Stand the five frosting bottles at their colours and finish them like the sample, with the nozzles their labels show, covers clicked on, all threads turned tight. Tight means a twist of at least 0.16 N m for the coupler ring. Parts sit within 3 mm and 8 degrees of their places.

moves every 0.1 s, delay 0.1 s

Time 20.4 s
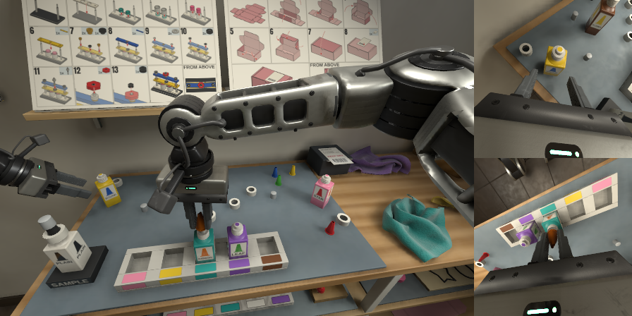C532 R486580313500600500400500504018e557515307 L397592354549575545568500427059e385535260

R501506502 L518517517501501500500
R501508502 L521520520
R500507500 L518517517e514508519
R500505499500499500500 L513511511e510504512
R500503500500499500514 L506505506e506501506
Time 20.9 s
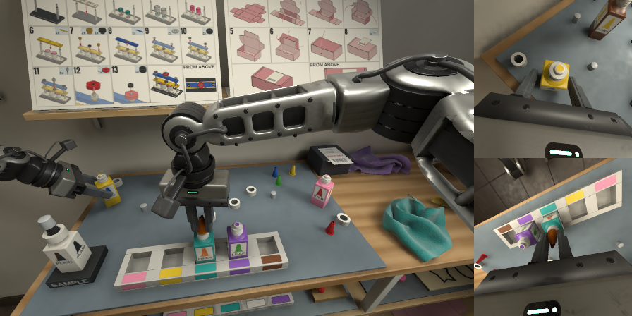C532 R486583313500600500400500504018e557517307 L406600362549574545567500426059e390538268

L502502503
L501501501500500500480
hold
R500498500 L500500500
R500486500
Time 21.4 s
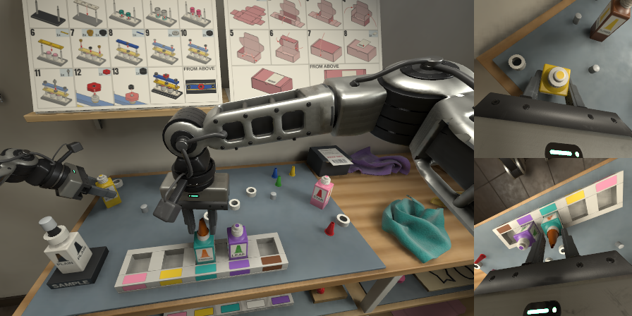C532 R486585313500600500400500503032e557518308 L407602363549574545568500426042e392540270

R500470500500501500500 L500499500
R501454502501505500500 L500498500500500500497
R505448505502511501500 L498496498
R517465518503521504500e521481491 L490492490
R529490531505532506500 L479488481
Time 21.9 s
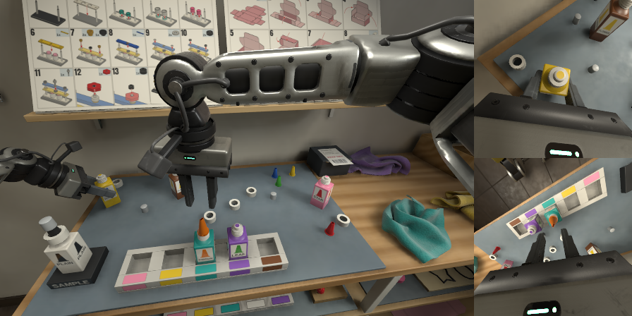C532 R489564317497600503402497521032e562507304 L405600361549574545568500426041e391539268

R535516537505540509500 L468482471
R535532538505543511500 L461478464
R534539536504545512500 L457477460500501500500
R533538536503547514500 L459476459500503500500
R533536536502547517500e534518493 L470472457501505501500
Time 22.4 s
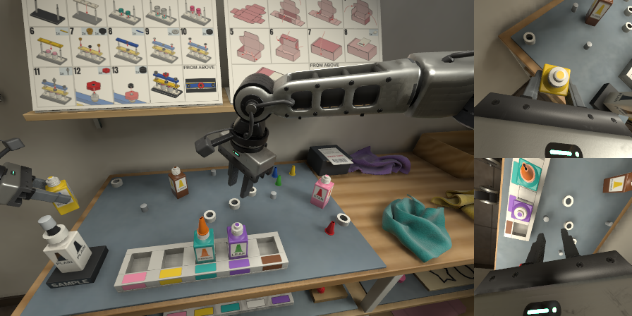C532 R506577335486598517443479579032e579512303 L387590344549574545567501426041e381534254

R534532537501547518500 L487469458501507502500
R536527539499546519500 L517472469501507502500e491489467
R538523543498545521500 L546477484500508502500
R541519545497542522500 L561481493500509502500
R542516546497539522500 L563482495501509502500
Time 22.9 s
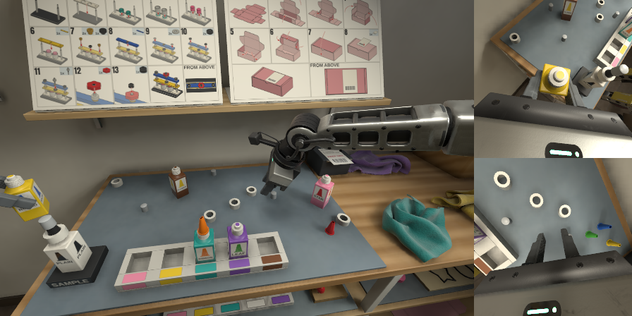C532 R528593359472590534539478589032e598526298 L397575328552576539556504417041e375529235

R540513544497534520500 L562481494501509503500
R536511541496528518500 L560478492501509503500
R523510533497519513500 L559475490501509502500
R510509524499511507503 L557473487500510502500e505484511
R501505513500505503500 L555472485500510503500e506481512
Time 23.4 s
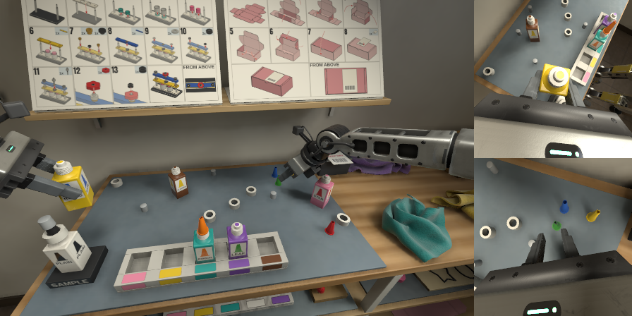C532 R543599379465583544578500563035e601535297 L430563323554578531540508409041e377524238

L554470484500509503500e508479514
L554469483500509503500
L554471483500509503500
L555478483500509502500
R500500500 L554489484500508502500
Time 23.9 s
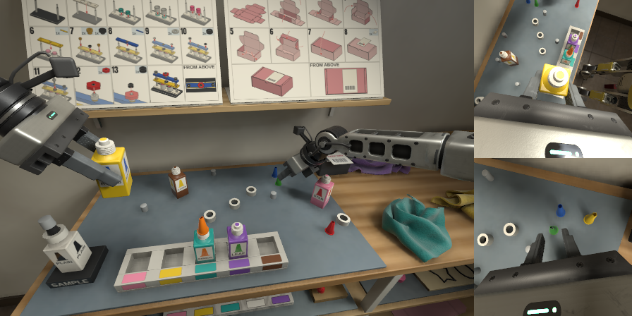C532 R543600380465583544579500561035e600535297 L456549315553581523526511404041e381514246

L540518488500507502500e513490519
L523545493500507502500e507503516
L509560496500505501500e501515513
L502563498500503500500e498521511
L500562499500502500500e499521511
